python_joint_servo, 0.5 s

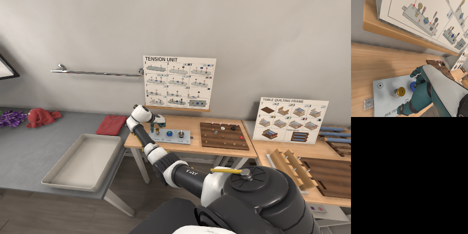R joints 40 -5 61 -41 -96 82, 572 -293 889, 0 0 -100, 10 -100 0, 58, tips 15 -4 124, 15 95 124, 6 44 75, -10 41 66, -22 39 60. Torso joints 375. Base. Head -37 41. Camera 71 -52 1483, 59 -45 -67, -60 -80 1
arm.servo_j([0.697, -0.082, 1.063, -0.711, -1.668, 1.427])
arm.gripper.move(0.058)
arm.move_thumb(0.015, -0.004, 0.124)
arm.move_index(0.015, 0.095, 0.124)
arm.move_middle(0.006, 0.044, 0.075)
arm.move_ring(-0.010, 0.041, 0.066)
arm.move_little(-0.022, 0.039, 0.060)
torso.move(0.375)
base.move(0.000, 0.000, 0.000)
head.move(-0.642, 0.719)

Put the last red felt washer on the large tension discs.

arm.servo_j([0.513, 0.121, 1.391, -0.538, -1.744, 1.291])
arm.gripper.move(0.026)
arm.move_thumb(0.016, 0.019, 0.106)
arm.move_index(0.016, 0.074, 0.108)
arm.move_middle(0.006, 0.043, 0.075)
arm.move_little(-0.022, 0.040, 0.059)
